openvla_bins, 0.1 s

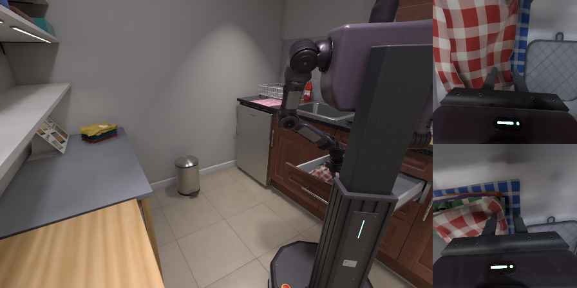R 850 171 1267, 12 89 44, 47 35 -81, 35. L 709 201 1215, 33 81 49, 47 32 -83, 35. Base. Camera 1356, -2 -92 -39

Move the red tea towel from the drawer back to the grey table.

128 121 125 130 128 129 104 128 121 124 131 127 129 104 128 128 128
